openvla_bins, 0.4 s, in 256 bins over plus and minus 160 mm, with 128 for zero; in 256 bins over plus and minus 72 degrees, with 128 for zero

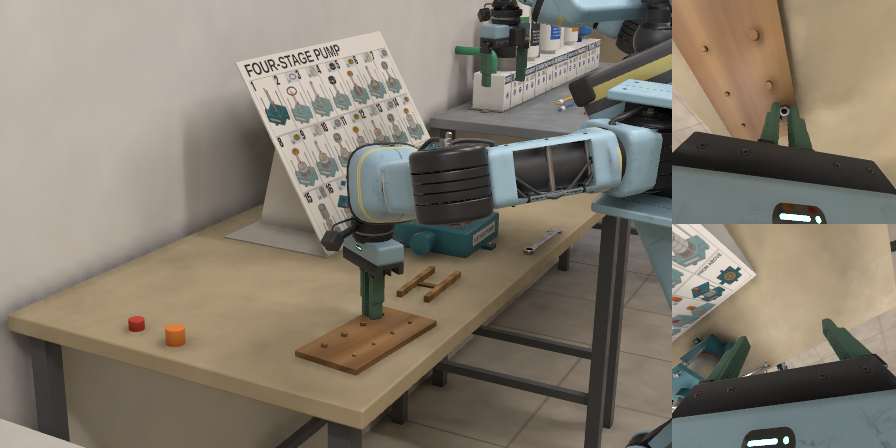R 372 -323 2273, 1 95 30, 77 -20 61, 101. L 57 135 1621, 0 95 30, -47 -26 84, 12. Base. Camera 638, 0 -95 -30

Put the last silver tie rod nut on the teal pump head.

122 131 120 128 125 127 146 128 119 125 128 128 128 0 128 128 128
